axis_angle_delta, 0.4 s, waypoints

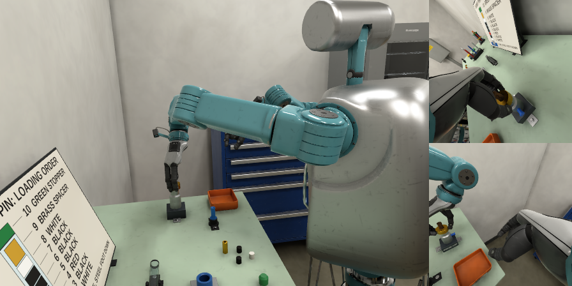R 473 -11 194, 11 53 -84, 98 -21 0, 20, tips 15 22 124, 15 71 125, 6 43 74. L 541 212 107, 1 0 -100, 60 -80 0, 34, tips 15 -22 124, 21 -72 125, 3 -70 125. Base. Camera -155 836 493, 62 -74 -27, -78 -63 -4

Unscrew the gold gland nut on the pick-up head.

right position: 0.0 0.0 0.0; gripper: 2.1; thumb: 0.0 0.0 0.0; index: 0.0 0.0 0.0; middle: 0.0 0.0 -0.1
left position: 0.0 0.0 0.1; rotation: 0.00 0.01 -1.00 46.3; gripper: 4.4; thumb: 0.0 0.5 0.0; index: 0.0 -0.5 0.0; middle: 0.0 -0.6 0.0
